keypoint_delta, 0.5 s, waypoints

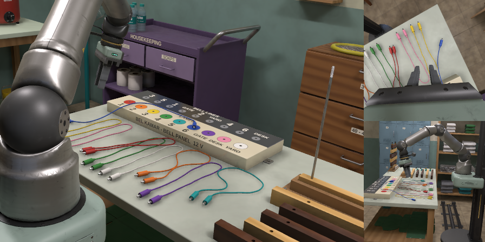R -230 418 1321, -25 96 -12, -43 1 90, 24. Camera 573, 2 37 93, 100 -6 0

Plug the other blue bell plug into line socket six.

R452583532404456493422456499
